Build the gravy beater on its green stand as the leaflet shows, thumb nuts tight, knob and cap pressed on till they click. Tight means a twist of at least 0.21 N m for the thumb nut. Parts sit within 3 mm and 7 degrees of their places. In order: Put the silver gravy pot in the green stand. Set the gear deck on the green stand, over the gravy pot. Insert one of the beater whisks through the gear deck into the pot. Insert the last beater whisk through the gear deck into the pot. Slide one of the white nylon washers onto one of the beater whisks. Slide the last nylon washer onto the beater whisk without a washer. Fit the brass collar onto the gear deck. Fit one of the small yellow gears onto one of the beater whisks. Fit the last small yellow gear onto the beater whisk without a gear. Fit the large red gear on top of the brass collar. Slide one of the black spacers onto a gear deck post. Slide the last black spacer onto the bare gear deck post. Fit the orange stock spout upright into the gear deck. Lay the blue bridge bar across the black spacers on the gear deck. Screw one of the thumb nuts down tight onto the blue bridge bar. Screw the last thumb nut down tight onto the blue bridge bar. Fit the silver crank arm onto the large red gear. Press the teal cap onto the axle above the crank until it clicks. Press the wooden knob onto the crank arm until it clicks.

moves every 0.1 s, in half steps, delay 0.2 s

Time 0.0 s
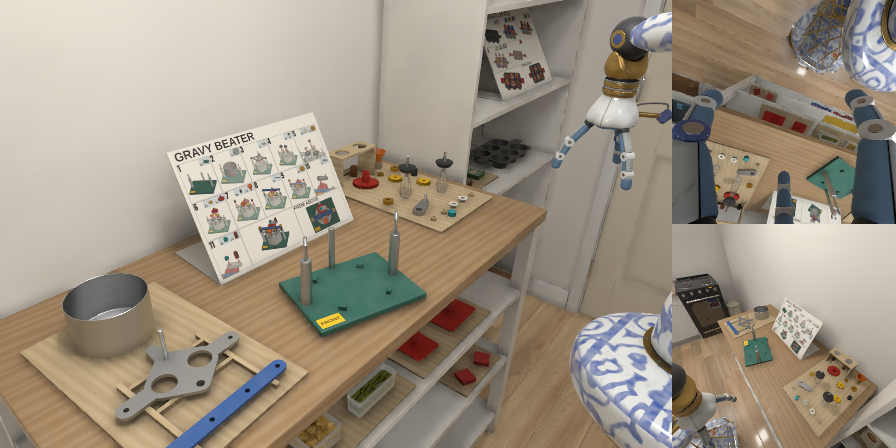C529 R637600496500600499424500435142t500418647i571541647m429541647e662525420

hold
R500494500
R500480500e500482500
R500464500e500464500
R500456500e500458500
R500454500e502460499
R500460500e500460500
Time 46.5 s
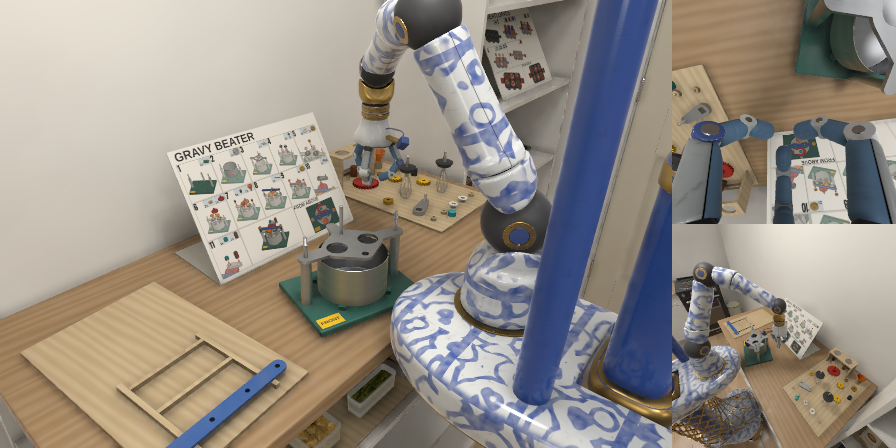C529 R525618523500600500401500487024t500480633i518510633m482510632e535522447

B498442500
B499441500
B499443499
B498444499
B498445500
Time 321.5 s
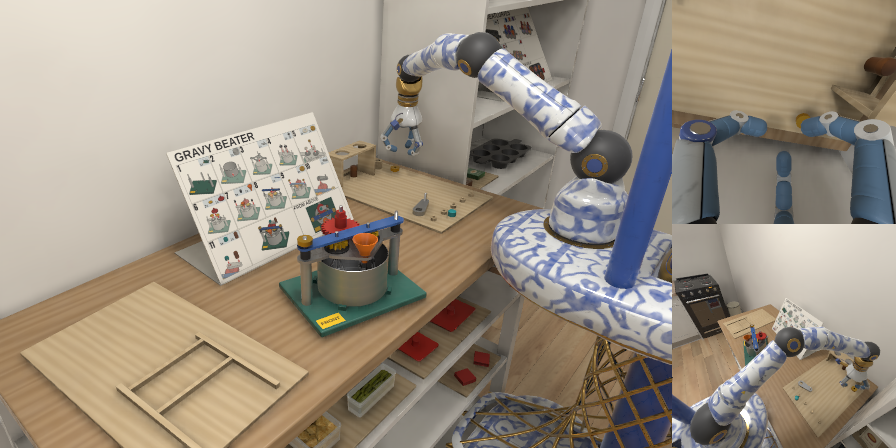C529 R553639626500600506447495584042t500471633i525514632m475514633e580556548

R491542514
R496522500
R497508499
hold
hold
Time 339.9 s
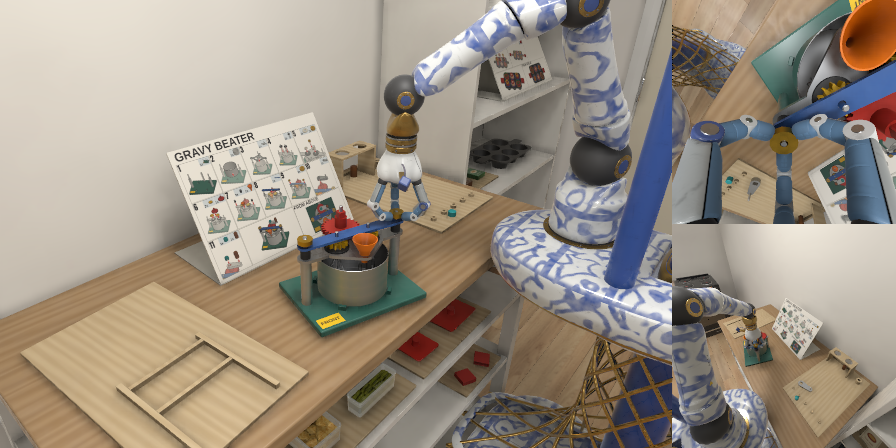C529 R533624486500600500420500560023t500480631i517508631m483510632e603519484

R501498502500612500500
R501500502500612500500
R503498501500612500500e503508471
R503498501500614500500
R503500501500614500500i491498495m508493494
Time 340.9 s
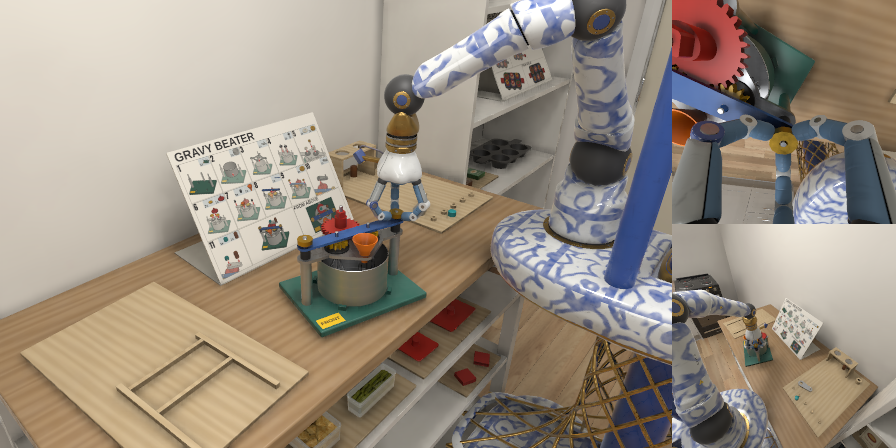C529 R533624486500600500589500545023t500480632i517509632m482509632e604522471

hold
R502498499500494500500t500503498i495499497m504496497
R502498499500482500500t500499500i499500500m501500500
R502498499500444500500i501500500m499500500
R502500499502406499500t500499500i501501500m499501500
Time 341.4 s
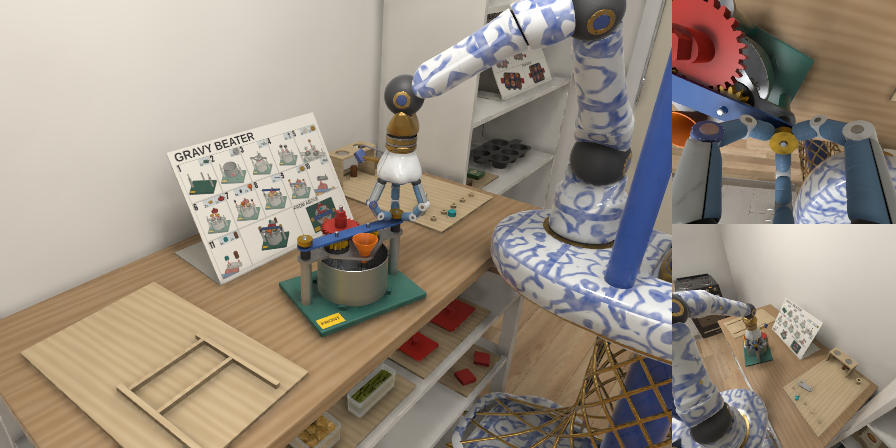C529 R533624486500600500588500547024t500480632i517509632m482509632e604522472

R500500500503388501500t500498500i502501500m498501500e501494522
R500498500500388500500m498502500
R500498500500386500500
R501500502500386500500i501500499m500501500
R500500500500386500500
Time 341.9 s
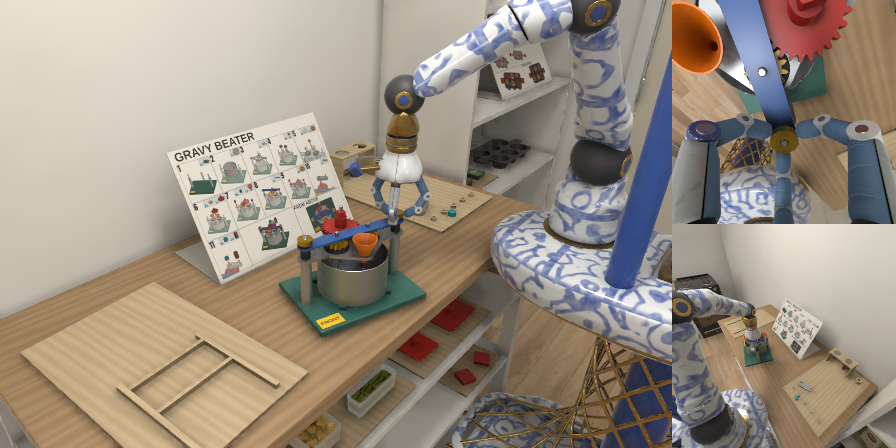C529 R533624486500600500516500599030t500477632i520511632m479511632e604521477

R500498500500386500500t500499500i501501500
R500498500500386500500
R500500500500388500500m499500500e498498513
R500500500500388500500
R500500500500388500500i501501501
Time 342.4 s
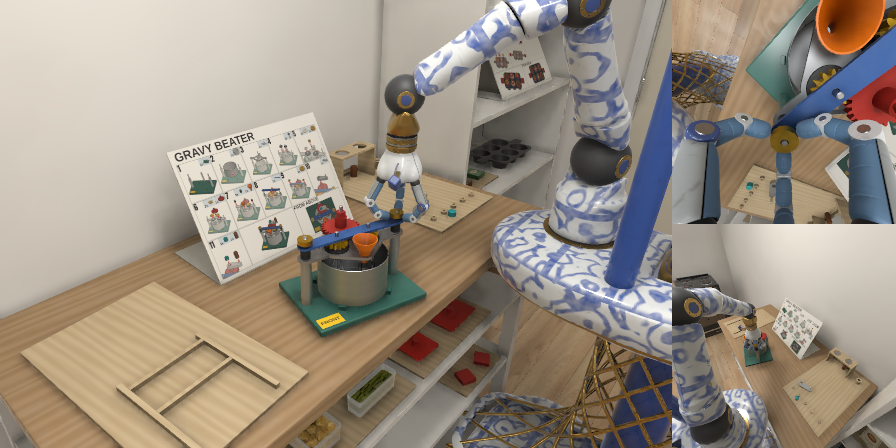C529 R533624486500600500419500559032t500476632i521511632m479512632e603519484

R499500503502386499500
R500500500502388499500m500501500
R500498500500388500500
R501498502500386500500
R500500500500386500500
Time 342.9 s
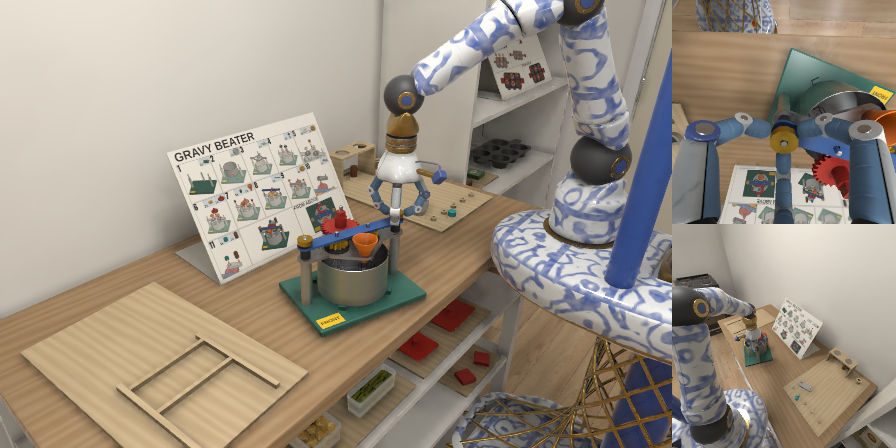C529 R533624486500600500410500456033t500476632i521512633m479512632e603519488

R500500500500386500500e499500507
R500500500500386500500
R500498500503386501500
R500498500503388501500
R502500499500386500500
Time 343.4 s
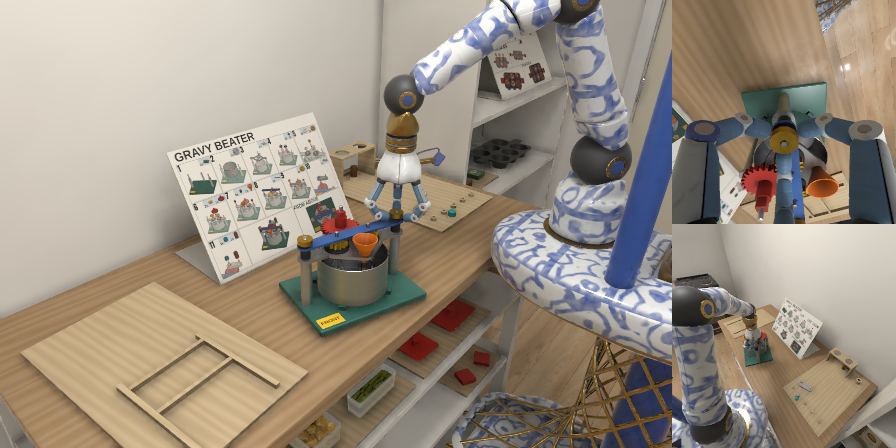C529 R533624486500600500499500400033t500476632i521512633m479512632e602519492

R500500500500386500500
R500500500500388500500
R500500500500388500500
R501500502500396500500
R501498502500436500500
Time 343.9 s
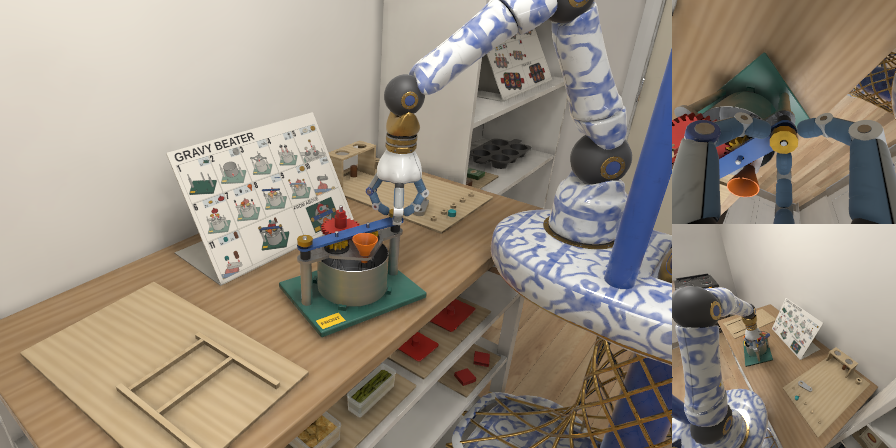C529 R533624486500600500588500453033t500476632i521512633m479512632e602518496

R500498500501478502500
R500500500
hold
hold
hold
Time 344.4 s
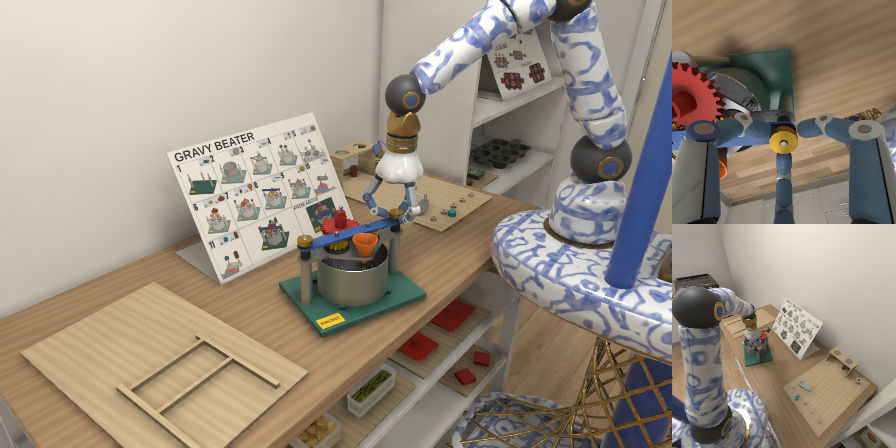C529 R533624486499600500600501491033t500476632i521512633m479512632e602518498

R500500500500506500500t500505501i495497500m504498501e500500491
R500500500500518500500
R500498500500554500500i495497500m504497500
R500498500499594498500t500500498i498499498m502499498
R502500499499610498500t500503497i494498496m506496496
R500500500500612500500t500506496i490496493m509494493
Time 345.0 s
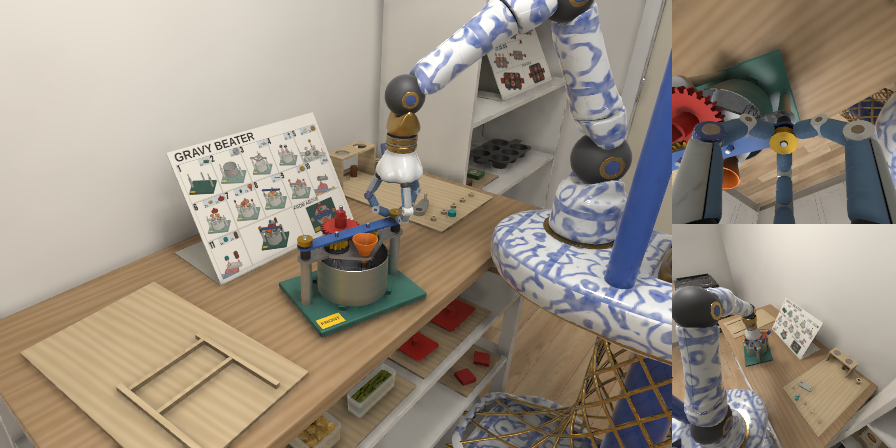C529 R533624486500600500592500462026t500479633i518509633m481511634e602518497

R500498500500614500500i490496493m510493493
R500498500498614501500
R498498501500614500500t500505497i490497494
R498498501500614500500m509493494e500500479
R498498501500612500500
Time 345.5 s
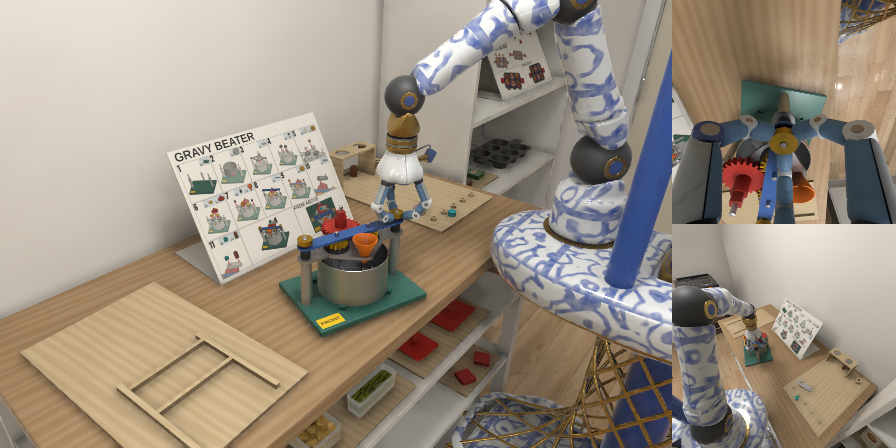C529 R533624486500600500508500400023t500481631i517508631m483511632e602518494

R498496501498612501500
R498498501498614501500
R499498503500614500500
R499496503499616498500
R499498503497614499500
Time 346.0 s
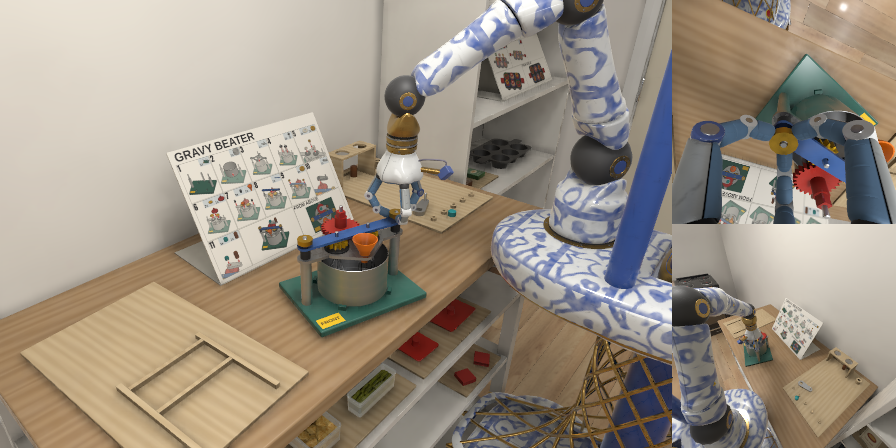C529 R533624486500600500416500446023t500481631i517508632m483511632e603518489

R499498503498612501500e503502480
R501496502500612500500
R501498502500614500500i489498494
R502498504500614500500
R502496504500614500500
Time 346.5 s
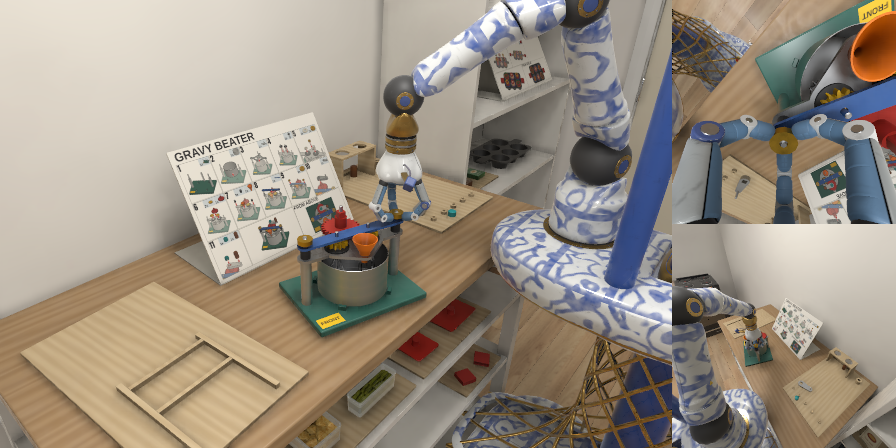C529 R533624486501600500414501551023t500481631i517508632m483510632e603519484

R501498502498614501500
R503498501498614501500e505504475
R503498501500614500500
R503498501500614500500
R503498501500612500500
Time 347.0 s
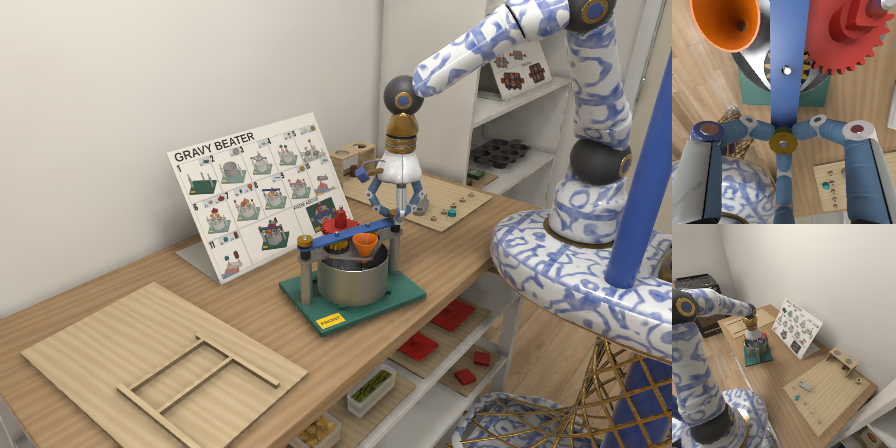C529 R533624486500600499506501600023t500480631i517509632m483510632e603520479

R503498501500612500500
R503498501500606500500
R502498499500564500500e501508477
R502496499500522500500
Rt500504498i491500496m507494495
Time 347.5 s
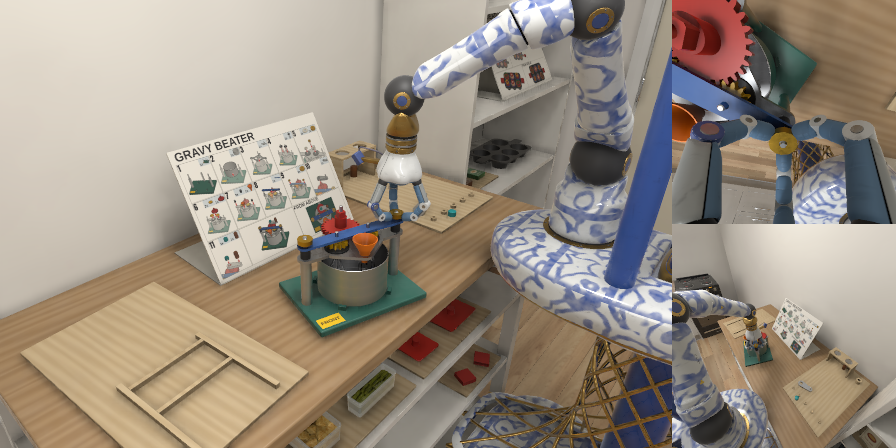C529 R533624486500600500588500548023t500480631i517509632m483510632e603522473

R502498499500500500500i490499495m508493494
Rt500505497m509493493
Rt500504498i492498496m507495495
R502498499500494500500t500501500i497499499m503498499
R502498499500482500500t500499500i501500500m500501500
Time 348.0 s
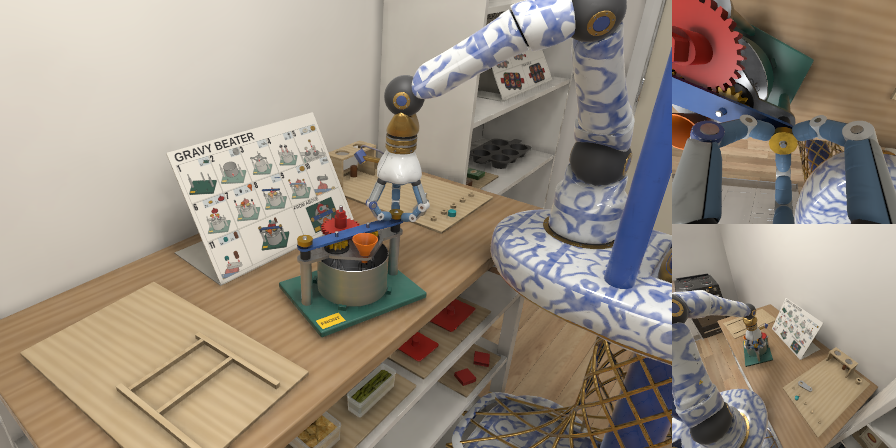C529 R533624486499600500590501544023t500480632i516509632m482510632e604523471

R502498499502444499500t500499500i501501500m499501500
R502498499502406499500t500498499i502501499m499501499
R502498499500390500500t500498499i502501499m498501499
R500500500500386500500m498501500
R498500501500386500500t500499500
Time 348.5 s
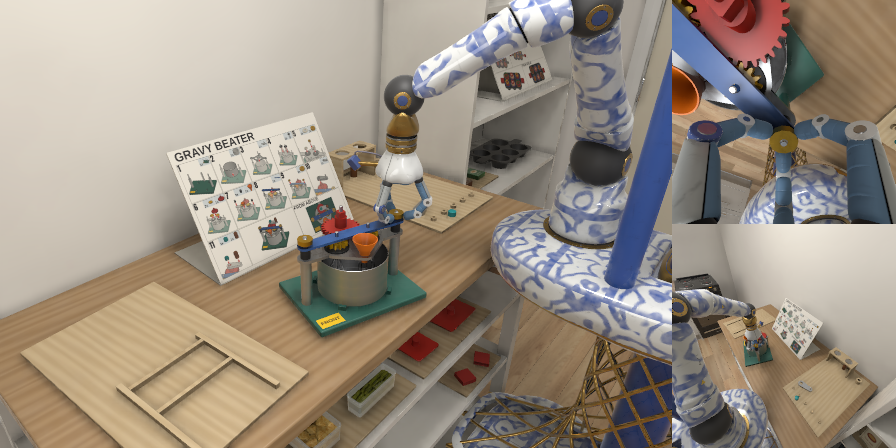C529 R533624486500600500556500583028t500478632i519511632m480511632e604521474

R500498500500386500500
R501498502500386500500i501501500
R501500502500388500500t500499501i501501501m500501500e499496514
R500500500500388500500
R499500498500388500500
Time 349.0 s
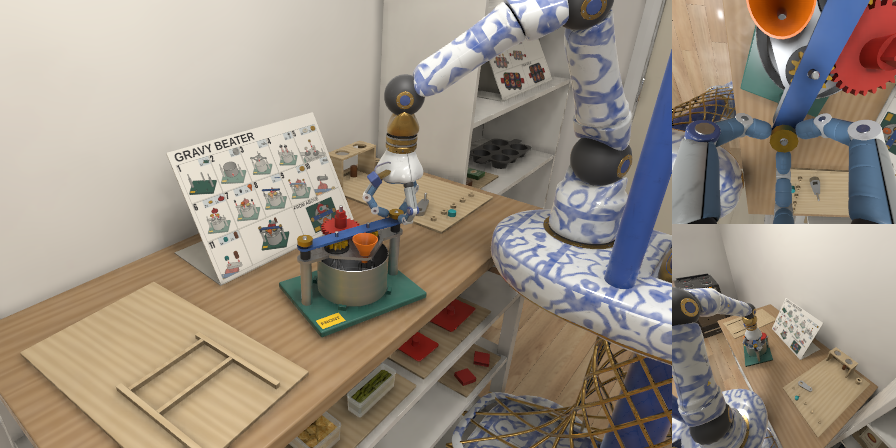C529 R533624486500600500451500587031t500476632i520511632m479511632e603520482

R500498500500388500500
R500498500500386500500
R500500500500388500500
R500500500500386500500
R501500502500388500500
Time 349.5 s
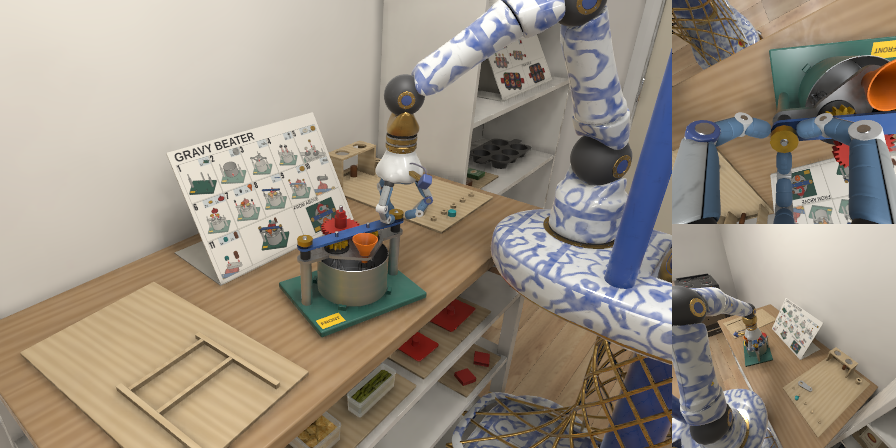C529 R533624486500600500400500497032t500476632i521512633m479512632e603519487

R501500502502386499500e499500507
R500498500502388499500
R499498498500388500500
R500500500500386500500
R501500502501386502500
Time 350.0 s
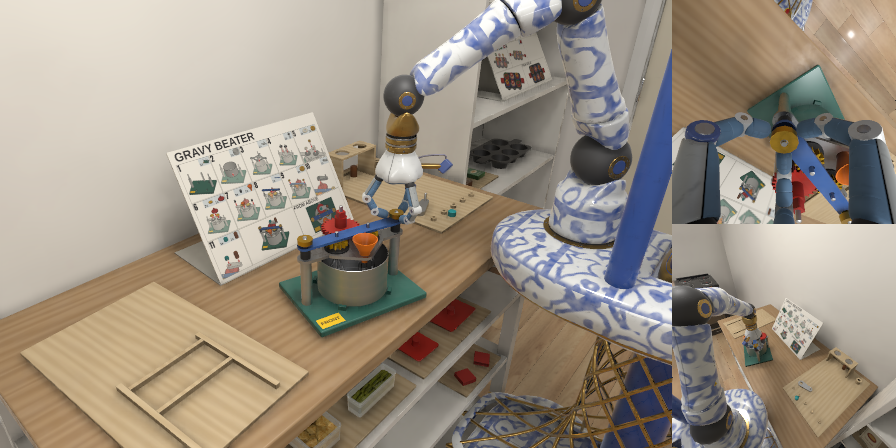C529 R533624486501600500456501410032t500476632i521512633m479512632e602519490

R500500500501386502500
R500498500502388499500
R500500500502388499500
R500500500500388500500e500500509
R501498502500388500500
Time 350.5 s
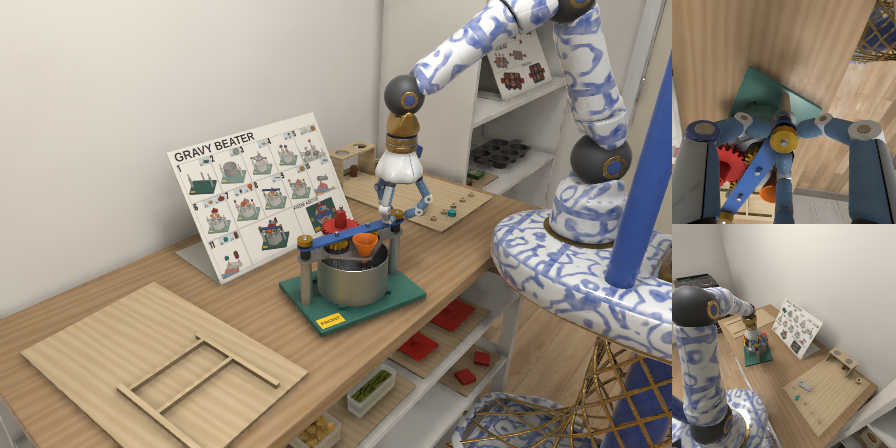C529 R533624486500600501561500420032t500476632i521512633m479512632e602518495

R500498500500394500500
R500500500500434500500
hold
hold
R500500500500500500500
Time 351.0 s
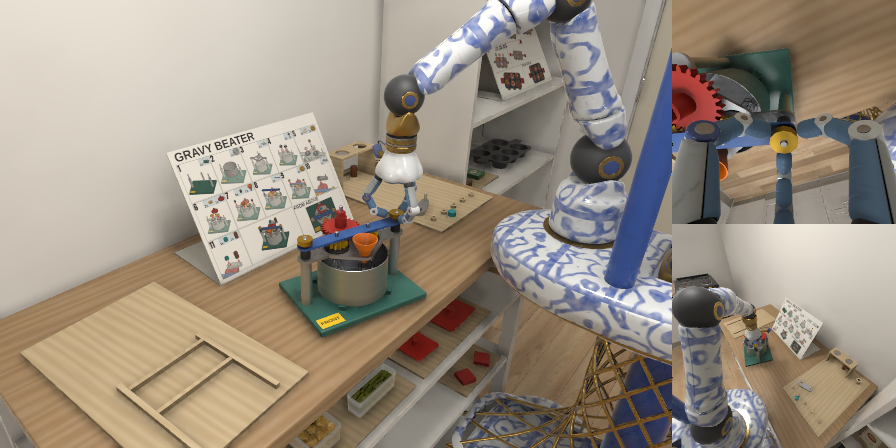C529 R533624486500600500600500491032t500476632i521512633m479512632e602519498

hold
Rt500503500i497499500m502499500
R500498500500506500500t500505500i496498500m504498500
R500498500500518500500t500505500i496498500m504498500
R500500500500554500500t500504500i497498500m504498500
R503500501500594500500t500501499i496498498m503498498
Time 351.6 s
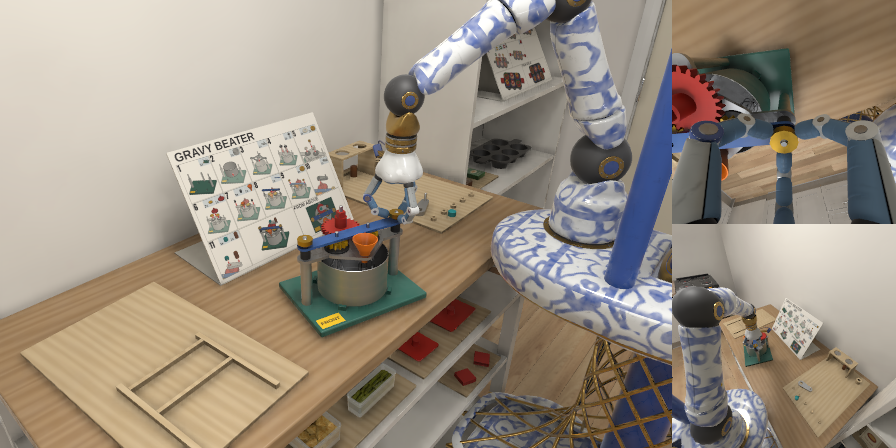C529 R533624486500600500599500488027t500479633i518511633m481511632e601519498

R502500499500610500500t500503497i492496495m506495495
R500500500498614501500t500506495i489495492m510493492
R500500500498614501500m509494494e503500480
R500498500500612500500i490497494
R500498500500612500500t500505497
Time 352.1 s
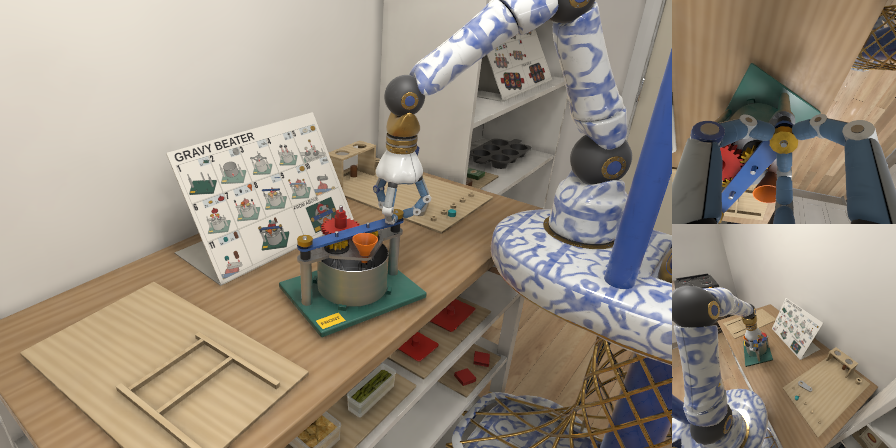C529 R533624486500600500549500413023t500480631i517509632m483511631e602518495

R498498501500612500500
R498498501499614498500
R498498501497614499500
R498498501498614501500
R499498503500614500500
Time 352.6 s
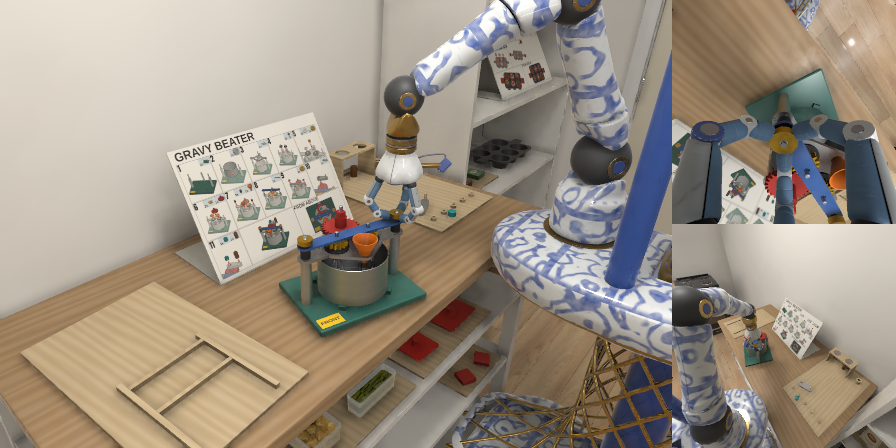C529 R533624486501600500446500416023t500480631i517509631m483510631e602519491

R499498503500614500500e502502478
R499498503500612500500
R501498502498614501500
R501498502498614501500
R501498502500614500500
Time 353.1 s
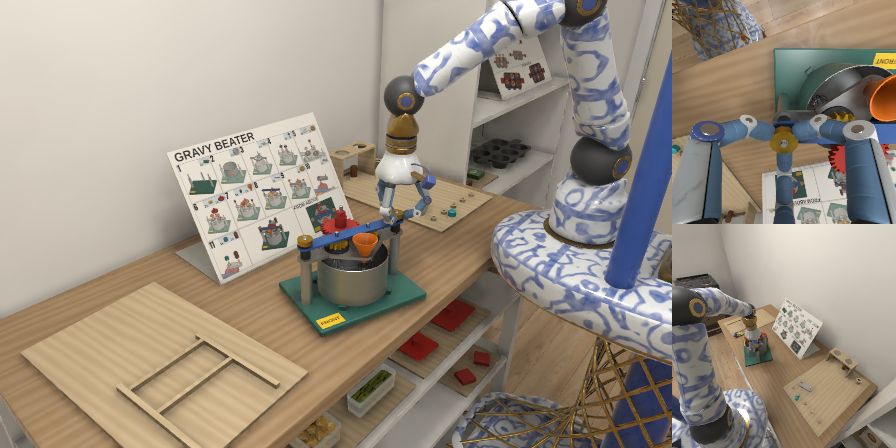C529 R533624486500600500400500509023t500480631i517509632m483510631e603519486

R501498502499614498500
R501498502498614501500e502502478
R501498502498612501500i489498494m508493494
R503498501500612500500
R503498501500614500500
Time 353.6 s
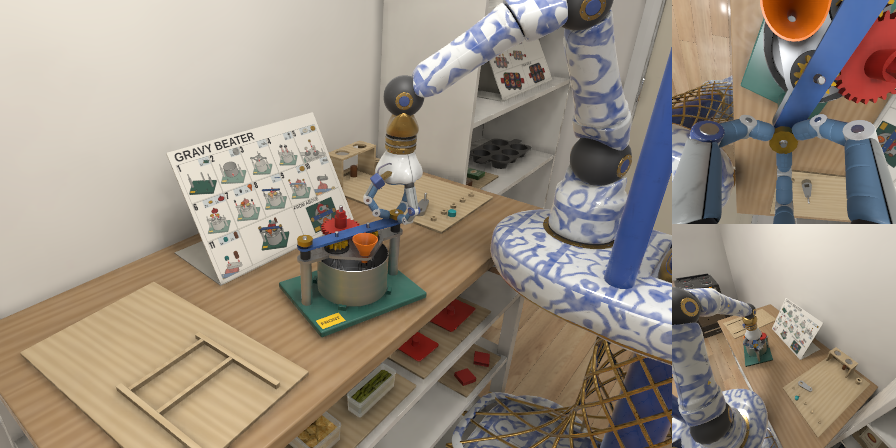C529 R533624486500600500462500593023t500480631i517509632m483510631e603520482

R503498501500614500500
R503498501500614500500e502508470
R503498501500614500500
R502498499500604500500
R502498499500564500500
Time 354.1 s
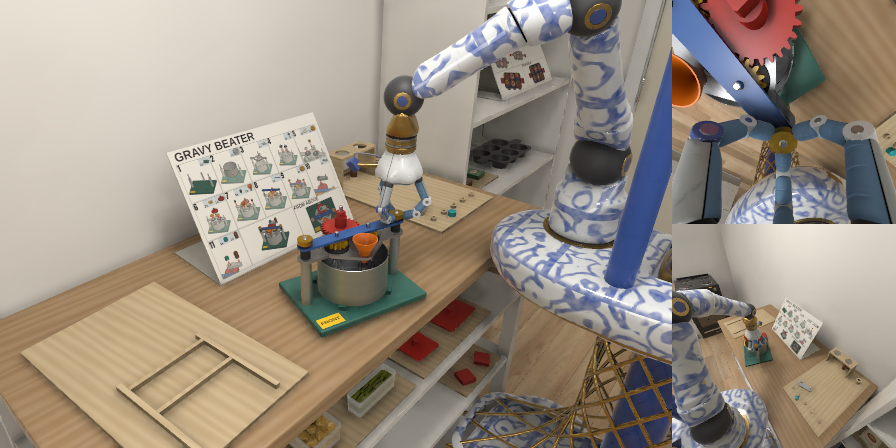C529 R533624486500600500566500575023t500480631i516509632m482509631e603521475

hold
Rt500504498i492498496m507495496
R502498499500500500500t500505497i491498495m508495495
Rt500506497m509495494
hold
Rt500504498i493498496m507496496
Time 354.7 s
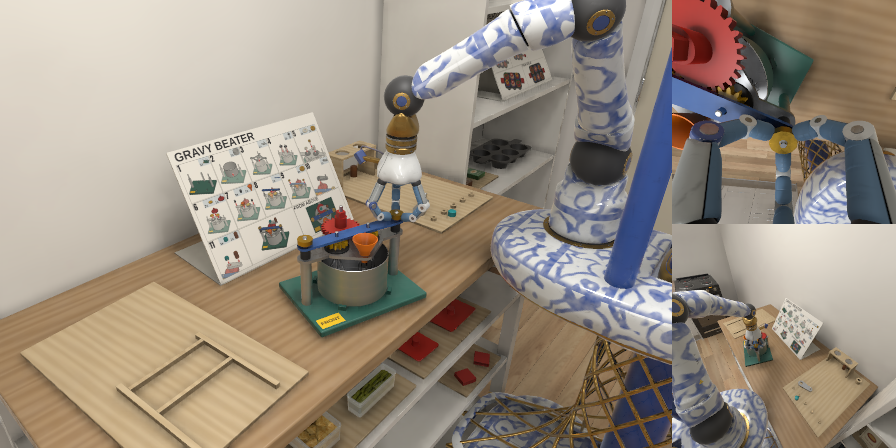C529 R533624486500600500590500544023t500480632i517509632m482509632e603522471

R502498499500494500500t500501499i497499499m502498499
R502498499500482500500t500499500i501500500m499500500
R502498499500446500500t500499500i501501500
R502498499500406500500t500498500i501501500m499501500
R500498500501390502500t500498500i502501500m498502500
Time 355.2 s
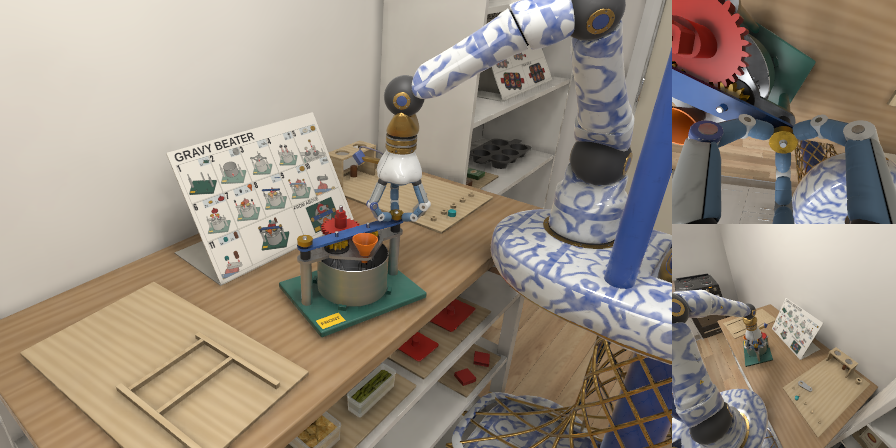C529 R533624486500600500584500554026t500478632i518510632m481510632e603522472

R498500501501388502500
R500500500500386500500i501500499e499496519
R500498500500386500500i501500499
R500498500500388500500i501501500
R501500502500386500500
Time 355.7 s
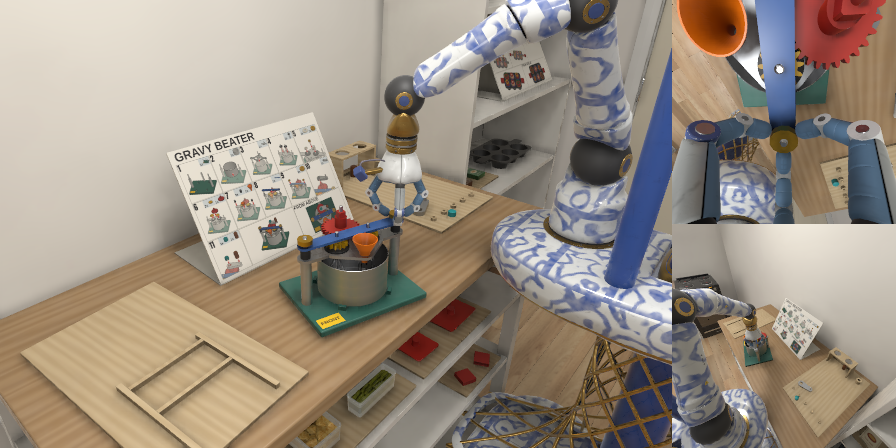C529 R533624486500600500494500600031t500476632i520511632m479511632e603520479

R500500500500388500500
R500498500502386499500m500501501
R500498500501386502500t500499501
R500500500500388500500
R501500502502386499500
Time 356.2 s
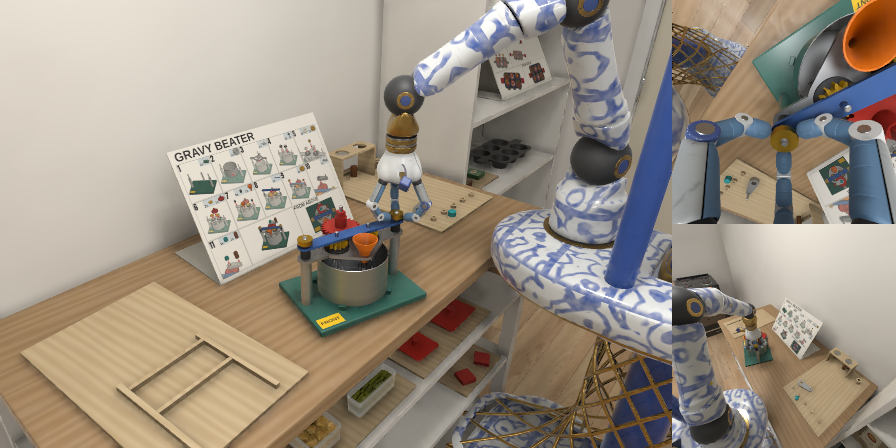C529 R533624486500600500408500540032t500476632i521512632m479512632e603519485

R498500501500388500500e498500510
R500500500500388500500
R500500500502388499500
R500498500502386499500
R500498500500386500500
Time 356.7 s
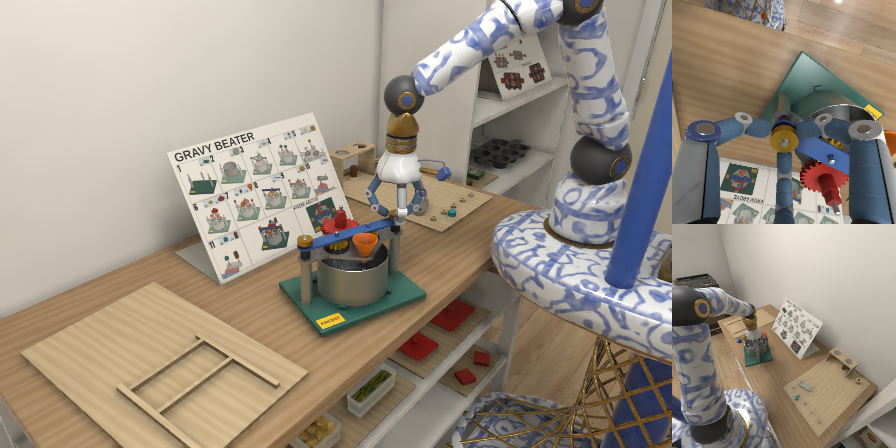C529 R533624486500600500422500437033t500475633i521512632m479513633e602519489

R500500500500388500500
R500500500500386500500
R500500500500386500500
R501498502501388502500e501498506
R503498501501388502500
